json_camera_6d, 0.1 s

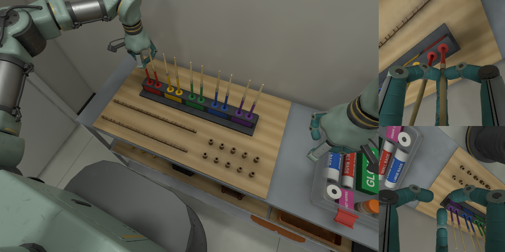R 313 50 496, 3 46 89, -94 -28 18, 29, tips 0 -23 132, 20 11 132, -19 11 132. L -172 -241 794, 4 48 88, -87 -41 27, 4, tips 0 12 131, 8 -5 131, -7 -4 131. Base. Camera 1565, -4 -46 -89
{"right": {"position": [0.313, 0.050, 0.496], "rotation": [-0.334, 0.842, -0.425, -0.942, -0.282, 0.181], "gripper": 0.029, "thumb": [0.000, -0.023, 0.132], "index": [0.020, 0.011, 0.132], "middle": [-0.019, 0.011, 0.132]}, "left": {"position": [-0.172, -0.241, 0.794], "rotation": [-0.489, 0.777, -0.396, -0.871, -0.413, 0.266], "gripper": 0.004, "thumb": [0.000, 0.012, 0.131], "index": [0.008, -0.005, 0.131], "middle": [-0.007, -0.004, 0.131]}, "base": [0.000, 0.000, 0.000]}

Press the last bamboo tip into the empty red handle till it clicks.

{"right": {"position": [0.313, 0.050, 0.496], "rotation": [-0.334, 0.841, -0.425, -0.942, -0.283, 0.180], "gripper": 0.029, "thumb": [0.000, -0.023, 0.132], "index": [0.019, 0.012, 0.132], "middle": [-0.019, 0.011, 0.132]}, "left": {"position": [-0.172, -0.239, 0.798], "rotation": [-0.489, 0.776, -0.397, -0.871, -0.413, 0.266], "gripper": 0.000, "thumb": [0.000, 0.007, 0.128], "index": [0.004, 0.000, 0.128], "middle": [-0.004, -0.001, 0.128]}, "base": [0.000, 0.000, 0.000]}
